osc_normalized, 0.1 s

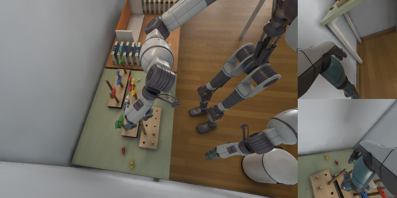R 649 173 985, 6 2 -100, 96 28 6, 20, tips 24 30 133, 25 86 135, 9 54 92. L 249 382 653, 0 0 -100, -100 0 0, 119, tips 21 14 152, 30 -130 154, 6 -130 154. Base. Camera 621 402 1627, -6 -46 -89, -96 28 -8

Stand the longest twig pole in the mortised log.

[0.000, 0.001, -0.006, 0.000, 0.000, 0.000, 0.68, 0.000, 0.000, 0.000, 0.004, -0.014, -0.001, 0.000, 0.000, 0.000, 0.000, 0.000, 0.000, 0.000, 0.000, 0.000, -1.00, 0.000, 0.000, 0.000, 0.000, 0.000, 0.000, 0.000, 0.000, 0.000, 0.000, 0.000, 0.000]
